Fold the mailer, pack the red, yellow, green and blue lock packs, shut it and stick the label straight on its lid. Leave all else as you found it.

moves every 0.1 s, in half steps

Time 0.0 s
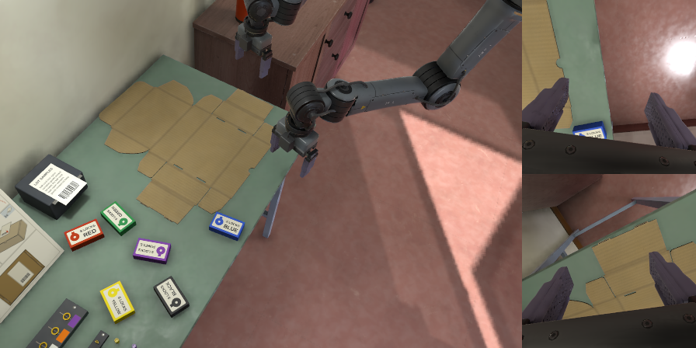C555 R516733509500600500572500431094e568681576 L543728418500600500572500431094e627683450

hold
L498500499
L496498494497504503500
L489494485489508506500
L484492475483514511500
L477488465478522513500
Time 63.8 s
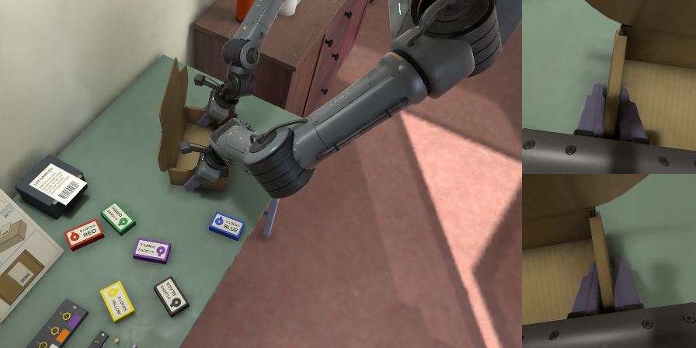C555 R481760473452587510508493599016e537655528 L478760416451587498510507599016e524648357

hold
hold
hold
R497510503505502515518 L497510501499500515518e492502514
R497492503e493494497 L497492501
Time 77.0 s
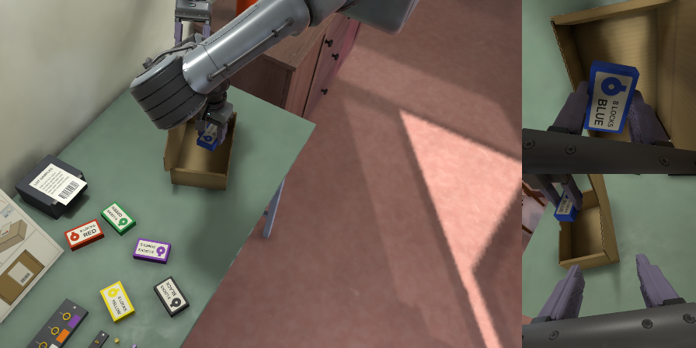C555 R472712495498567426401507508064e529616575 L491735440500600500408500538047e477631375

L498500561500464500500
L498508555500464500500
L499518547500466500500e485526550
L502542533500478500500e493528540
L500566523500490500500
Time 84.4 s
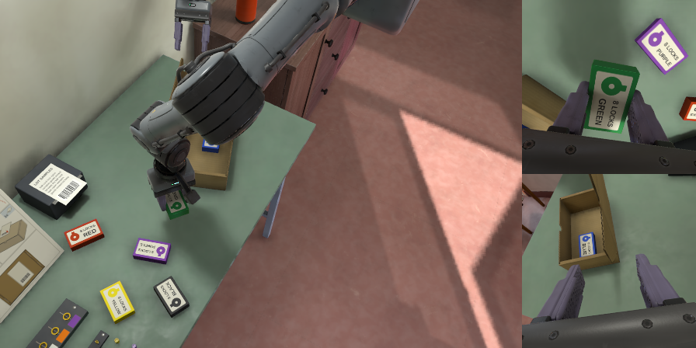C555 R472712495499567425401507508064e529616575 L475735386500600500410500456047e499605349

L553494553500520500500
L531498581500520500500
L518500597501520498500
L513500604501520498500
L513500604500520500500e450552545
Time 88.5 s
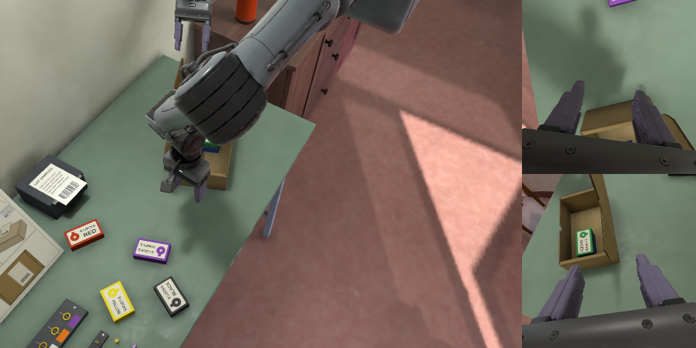C555 R472712495498567425401507508064e529616575 L480733393500600500414500552058e499605348

L418510447500522500500
L402514466500522500500
L398516476500520500500
L397516479500518500500
L397514479499520502500
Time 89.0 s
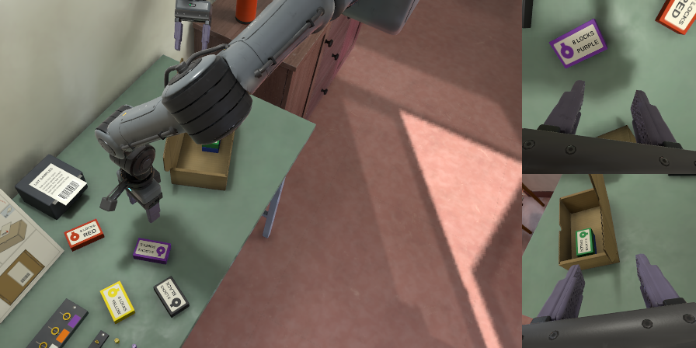C555 R472712495498567426401507508064e529616575 L453737380500600500428500569058e493611353

L397514479499520502500
L396516481500520500500e448538551
L394516480500520500500
L395512479499518502500
L422512480497514501500
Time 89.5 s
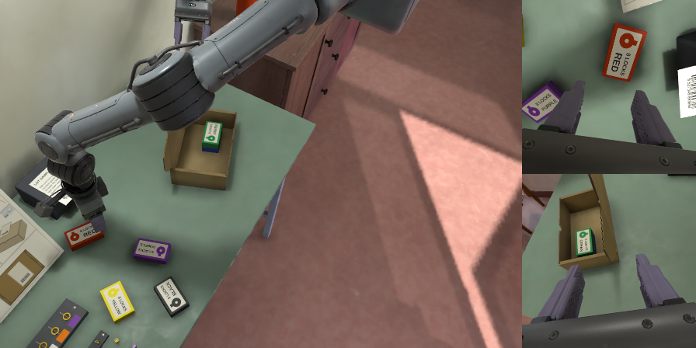C555 R472712495498567426401507508064e529616575 L424741374500600501442499582058e480622367

L447508488497510501500
L473504492
hold
hold
hold
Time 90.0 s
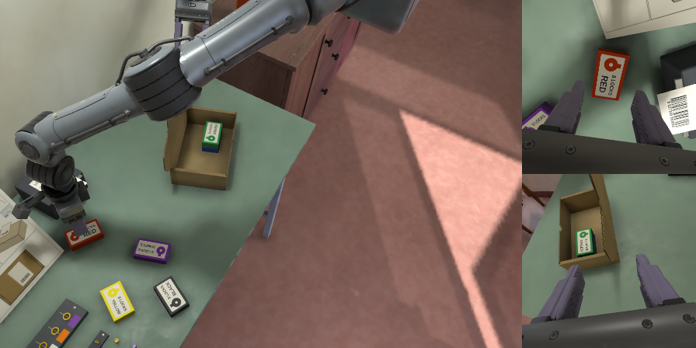C555 R472712495498567426401507508064e529616575 L417742372500600500446500584058e476626374

L507516505
L512532507
L515544510
L515552510500500500496
L510556506
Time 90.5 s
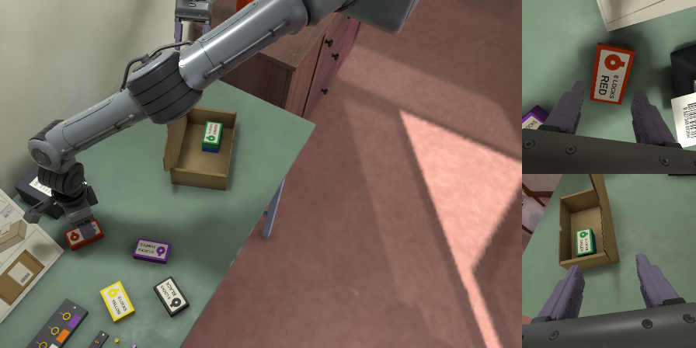C555 R472712495498567426401507508064e529616575 L420750374500600500446500584058e476631377

L505556504
L502542501
L500526500500500500496
hold
L500502500500500500496
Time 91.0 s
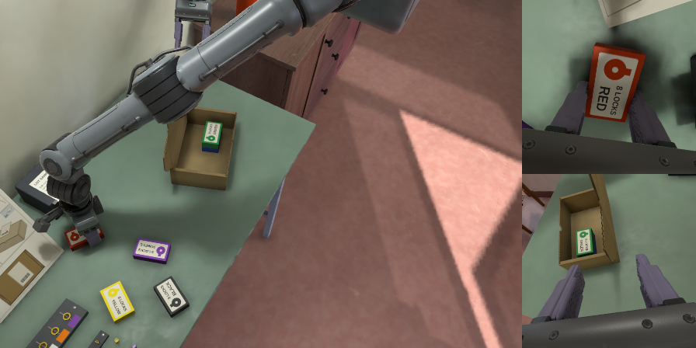C555 R472712495498567426401507508064e529616575 L421761375500600500446500584050e475640385

hold
L500500500500500500496
L500496500
L500474500
L499446497
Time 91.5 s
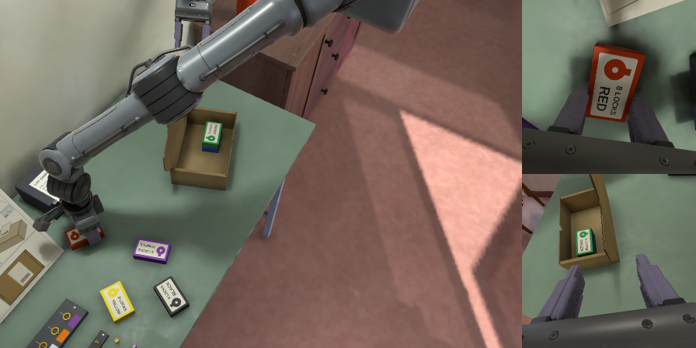C555 R472712495498567426401507508064e529616575 L421760375500600500446500584047e475637382

L499420497500492500500
L508414501500482500506
L529430507500480500500
L556454511501480498500
L580476514501478498500
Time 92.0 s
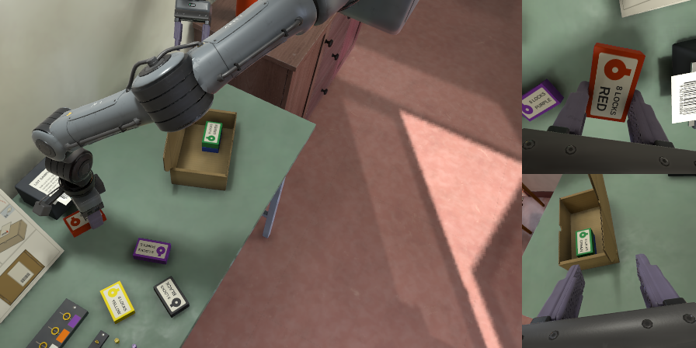C555 R472712495498567425401507508064e529616575 L427740376500600499434500576047e482621365

L596486518502478501500
L606492520502478501500
L606492520501478498500
L603492521501478498500
L603492521500478500500
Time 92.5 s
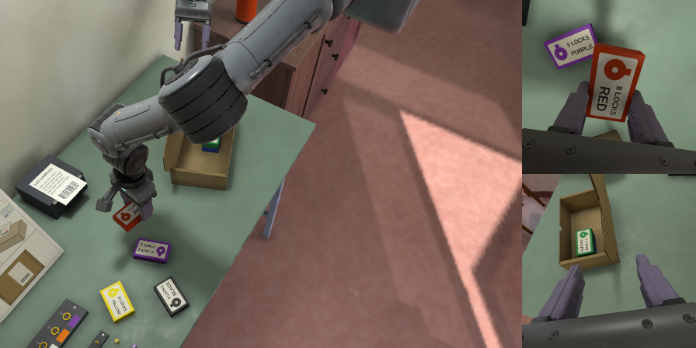C555 R472712495499567425401507508064e529616575 L455737381500600499420500560047e494610352

L606492520500478500500
L603492521503478499500
L586494533503480499500
L566496551500480500500
L543498577500478500500
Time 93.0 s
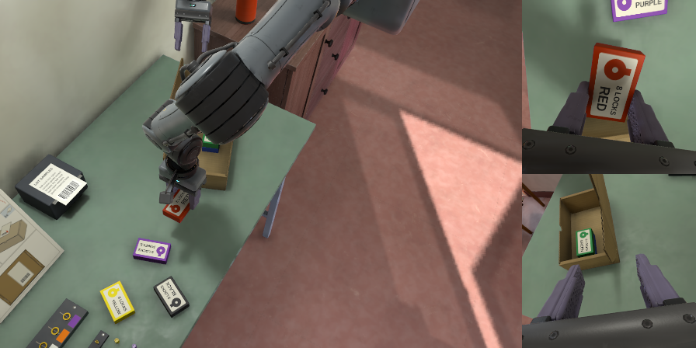C555 R472712495499567425401507508064e529616575 L480735390500600500409500542047e499605349

L528500594501478498500
L520500602501478498500
L518500603500478500500e454554542
L517500605500478500500
L515500605500478500500
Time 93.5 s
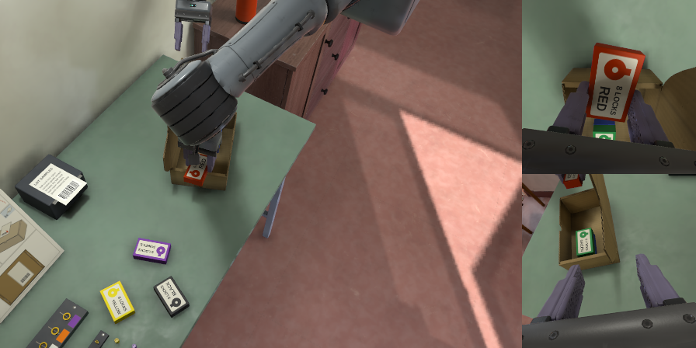C555 R472712495499567426401507508064e529616575 L486735417500600500402500522047e488618358

L516506596498478499500
L514516585500480500500
L510542557500488500500
L506568528
L505588510500498500500
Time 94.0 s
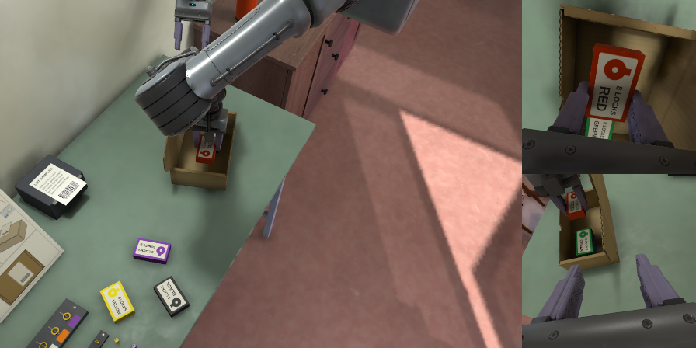C555 R472712495498567426401507508064e529616575 L489744436500600499400500508047e479634373

L501594503
L500570500e502530522
L498538499
L496516499
L501508498500500500511
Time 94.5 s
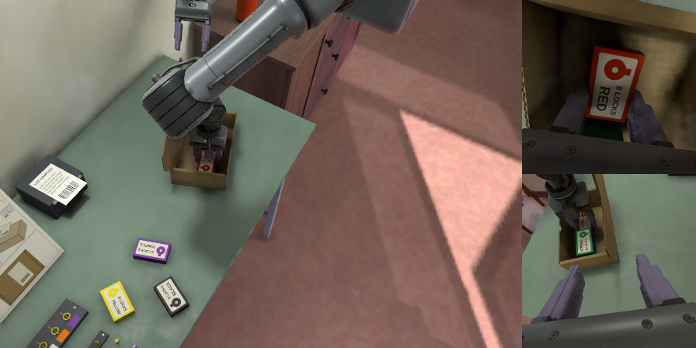C555 R472712495498567426401507508064e529616575 L489760436500600500400500508047e480641378

hold
hold
hold
hold
hold
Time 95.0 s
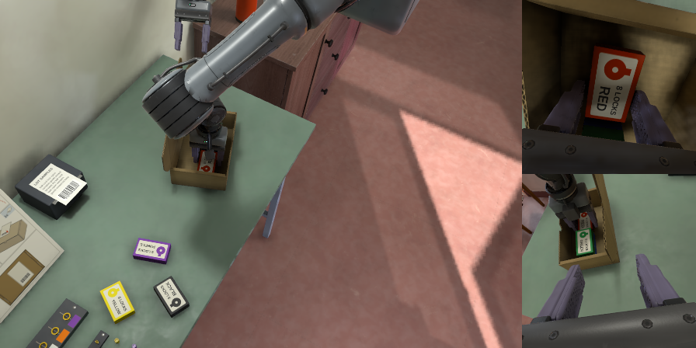C555 R472712495498567426401507508064e529616575 L489760436500600500400500508058e480641379

hold
hold
L500472500
L500442500
L499416497
L499404497500498500500
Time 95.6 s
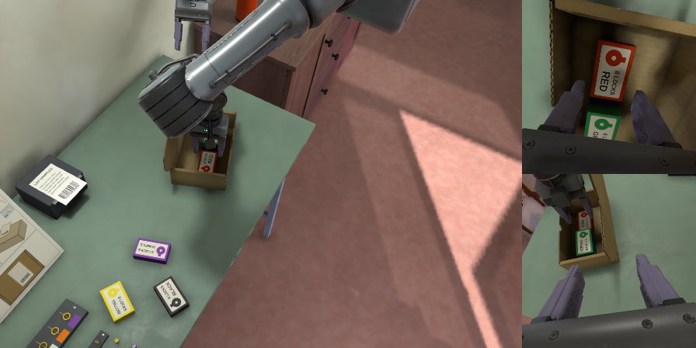C555 R472712495498567425401507508064e529616575 L489746436500600500400500507058e480636375

L497414486500492500500
L494434470500488500500
L490460436499484497500
L487482407499482497500
L484494393500482500500
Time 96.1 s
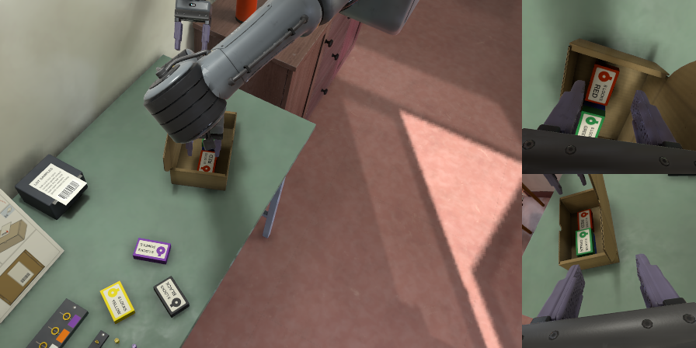C555 R472712495498567425401507508064e529616575 L487733420500600500400500494058e486622361

L484498393500484500500
L483500395500484500500
L481500394500484500500
L476502394500482500500
L471504397500482500500
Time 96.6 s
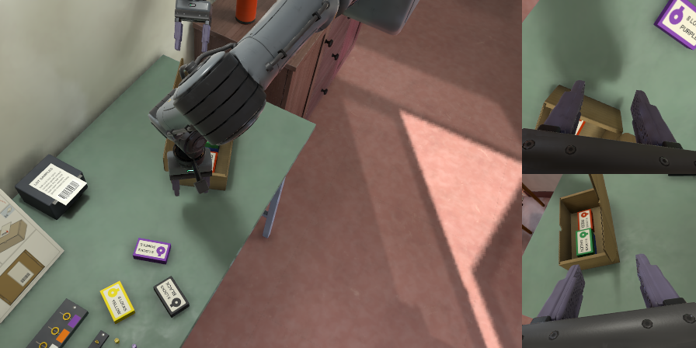C555 R472712495498567425401507508064e529616575 L481733391501600500403500478058e498605349

L461508401500484500500
L452510407500484500500
L445512408499482502500
L442514411499482502500
L442516411500484500500
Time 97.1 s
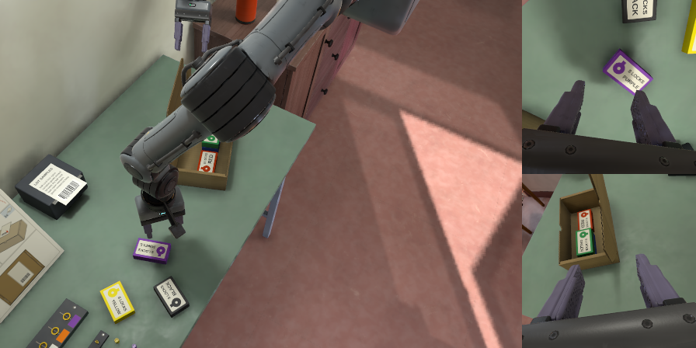C555 R472712495498567426401507508064e529616575 L467737365500600500407500462058e501602347

L444516412500484500500
L444514412500484500500
L442514411500484500500
L442516411499482502500
L445516414499484502500
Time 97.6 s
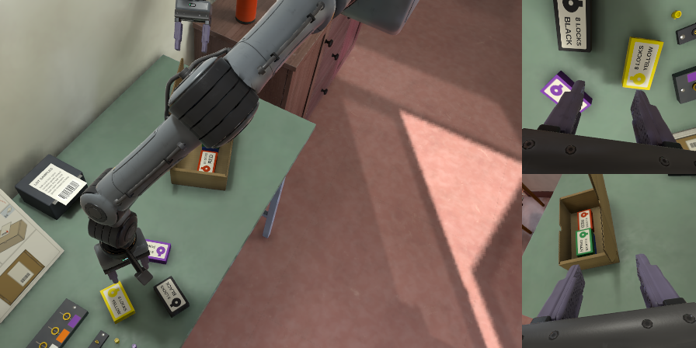C555 R472712495498567426401507508064e529616575 L452741340500600501415500448058e497609350

L458510432498488499500
L471506452498490499500
L484504475
hold
hold
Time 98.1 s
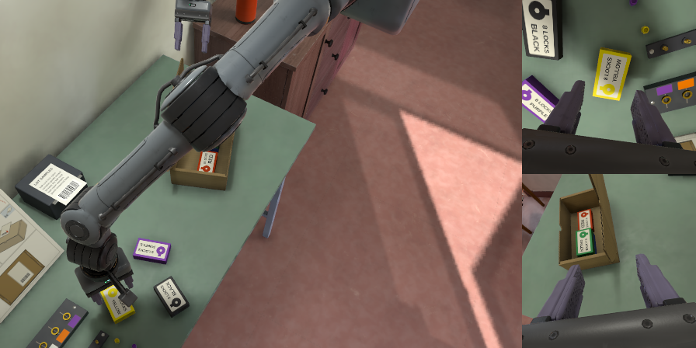C555 R472712495498567426401507508064e529616575 L446742332501600500418501443058e493616354

hold
L498524499
L498550499500502500496
L499574504
L499582502499502502500
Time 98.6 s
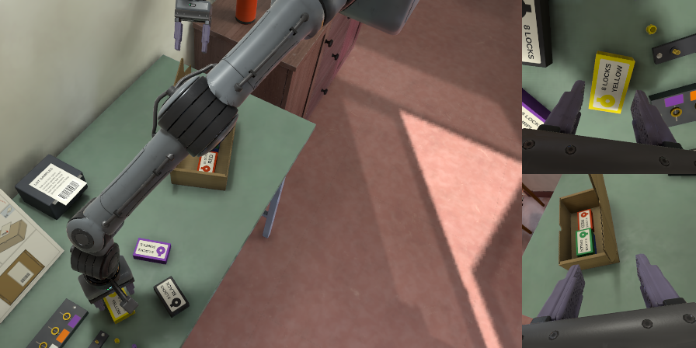C555 R472712495498567426401507508064e529616575 L446754332501600500417501444058e491626358

L500562500
L501532498500500500496
L497510497500500500496
L498502499499500502496
L500500500500500500496
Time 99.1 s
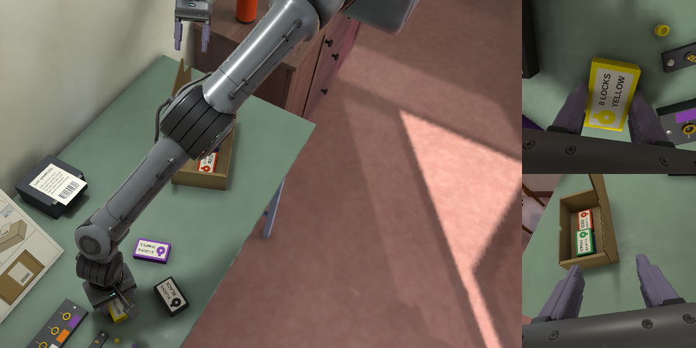C555 R472712495498567426401507508064e529616575 L446761332500600500417500444048e490635364

L500500500500500500496
L499500502
L500500500500500500496
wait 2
L499472502
L499442502500502500500
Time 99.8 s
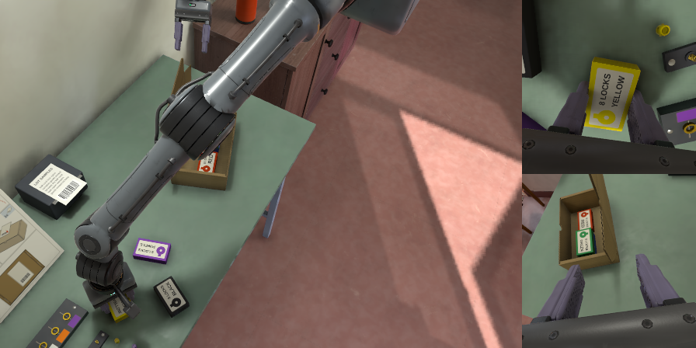C555 R472712495499567426401507508064e529616575 L446759332500600500417500444047e490633362

L499418497498508499500
L506412507500512500500
L519430529502514501500
L534454550501516498500
L547476572501516498500
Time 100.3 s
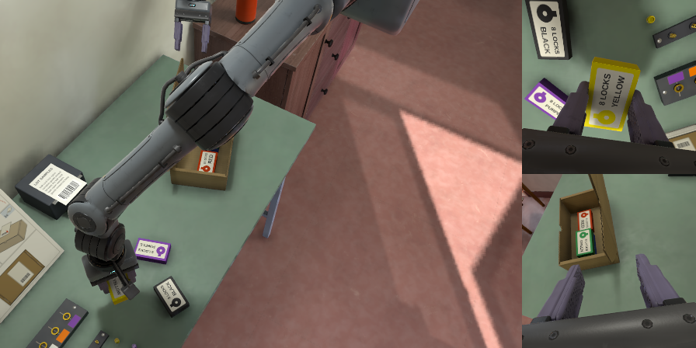C555 R472712495498567425401507508064e529616575 L450740338500600499411500454047e496611351

L554488587500516500500
L559494591500516500500
L561494592503516499500
L561492592503516499500
L561492592500516500500
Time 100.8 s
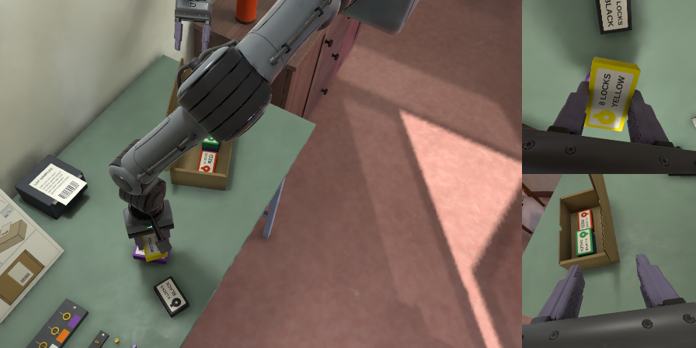C555 R472712495499567425401507508064e529616575 L466737363500600500405500468047e500602348

L559492591500516500500
L558492593501518498500
L554494594501518498500
L548496598500516500500
L536496602500516500500
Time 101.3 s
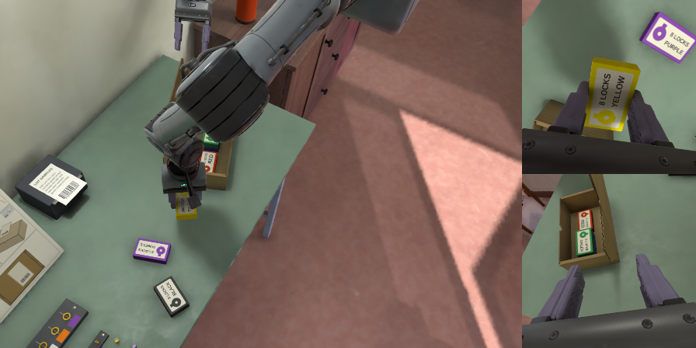C555 R472712495499567426401507508064e529616575 L479735386500600499402500483047e499604349

L525498606501516498500
L520500609501516498500
L518500608500518500500e456560541
L518500608500518500500e453562548
L514502602500516500500e455564555
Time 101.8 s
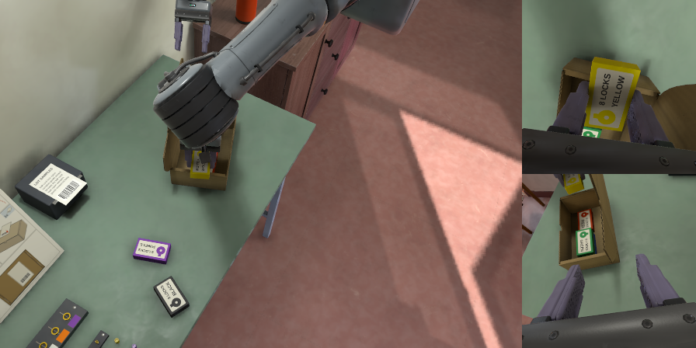C555 R472712495499567426401507508064e529616575 L486735418500600500400500501047e489620358

L516520581500512500500
L511540560500508500500
L507570533500504500500
L502588511
L502568501
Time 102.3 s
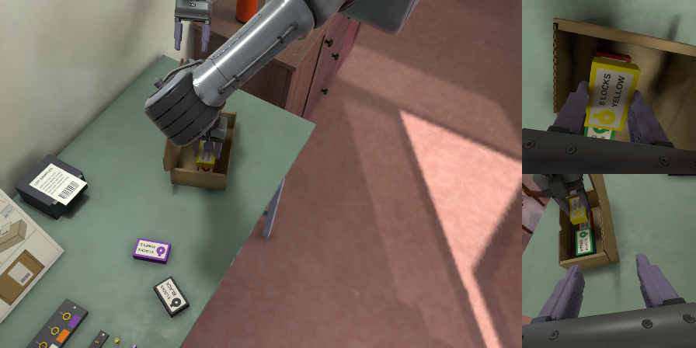C555 R472712495498567426401507508064e529616575 L489749432500600500400500507047e483636370

L501538498
L498518499
L500508500500500500511
hold
hold
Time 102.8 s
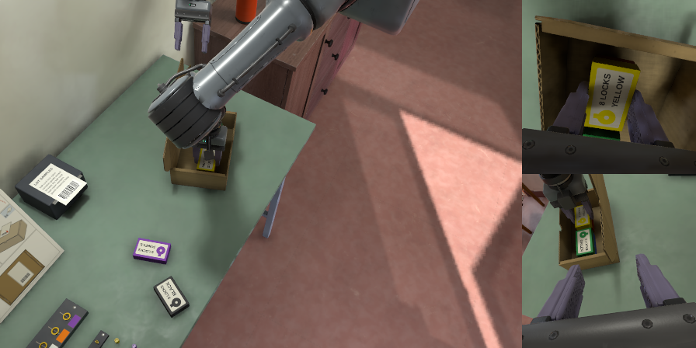C555 R472712495498567426401507508064e529616575 L489755432500600500400500507047e484639372

L498500499
hold
hold
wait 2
L500474500
L500446500
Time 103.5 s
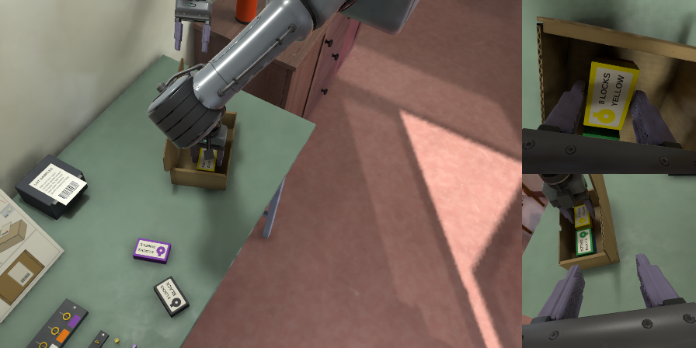C555 R472712495498567426401507508064e529616575 L489754432500600500400500507058e484638371

L498424495
L499410487
L496410473505500498500
L493416457510500497500
L490426438512500496500
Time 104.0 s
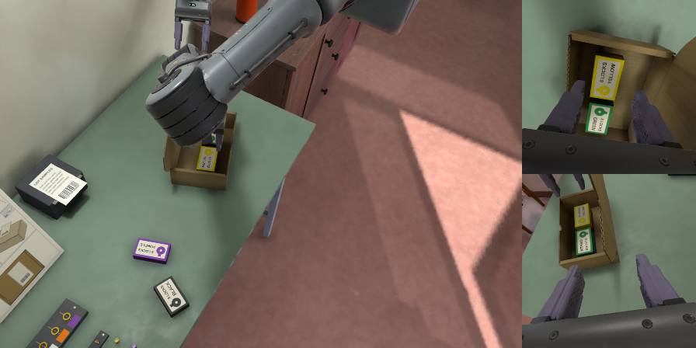C555 R472712495498567426401507508064e529616575 L488732428500600503400500507058e487622360

L489436429513500494500
L488440427515500495500
L482442429515500495500
L466448438517500496500
L445458453517500494500e544454481
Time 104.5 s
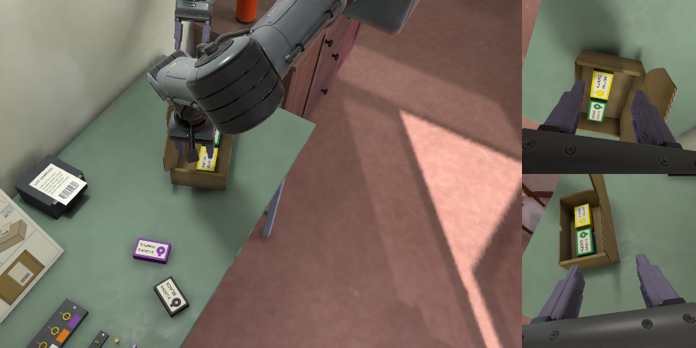C555 R472712495498567425401507508064e529616575 L483713408505598517400504507058e505595346

L424476479517500494500e514496492
L414492505517500496500
L428502515512500496500
L450504513508498497500
L476502508
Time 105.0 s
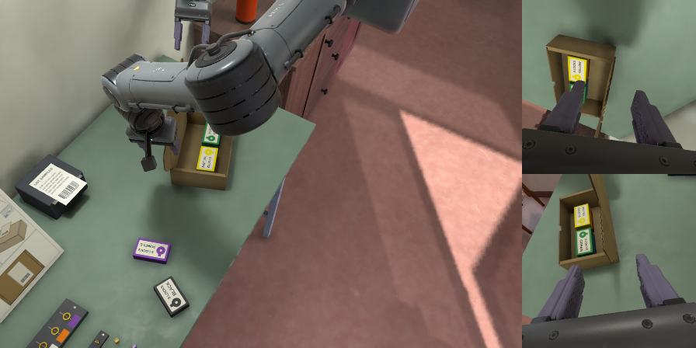C555 R472712495498567426401507508064e529616575 L465710407509595530401507508058e502598347

hold
hold
hold
R499500502 L500502500
R499500504 L497502503500502500500 B499500501
R497500507 L495500507 B498501502
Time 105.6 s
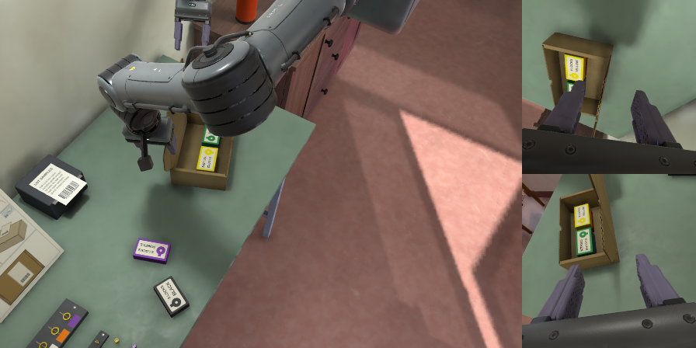C555 R472712495499567426401507508064e529616575 L463710407509595530401507508058e502599347

R496500509 L492498510 B496501503
R495500513 L489500513 B495502504
R494500517500502500500 L488502519500502500500 B494502505
R492500521500504500500 L485500522500504500500 B493502506
R491500522500504500500 L482498523 B492502507
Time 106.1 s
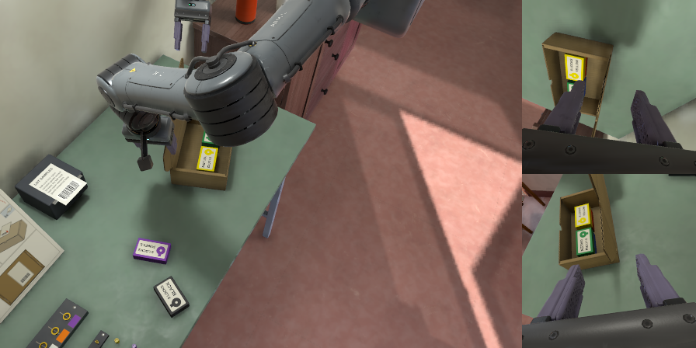C555 R472712495499567425401507508064e530616573 L463710407509595530401507508058e503602345

R491500524 L481500527500504500500 B491503508
R489500528500502500500 L478500528 B490503509
R488500532500504500500 L475500531500504500500 B489503509
R487500534500506500500 L476500536500504500500 B488504510
R486500535 L473500537500504500500 B488504511
